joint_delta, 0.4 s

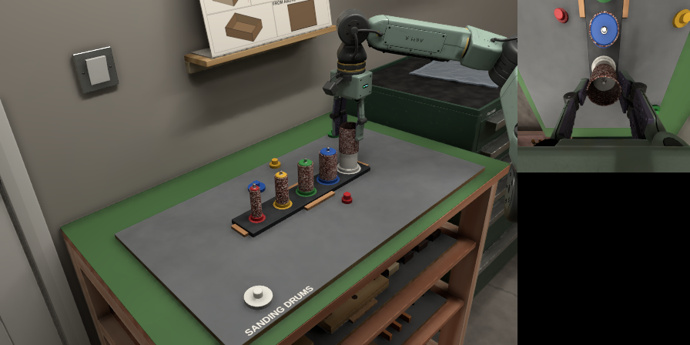R joints 63 107 -73 103 -69 102 -45, 684 -64 129, 1 0 -100, 100 0 1, 48. Torso joints 611. Base. Camera 43 733 579, 69 -54 -48, -65 -76 -7

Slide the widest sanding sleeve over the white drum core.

R506475472527473474507498 B500500500
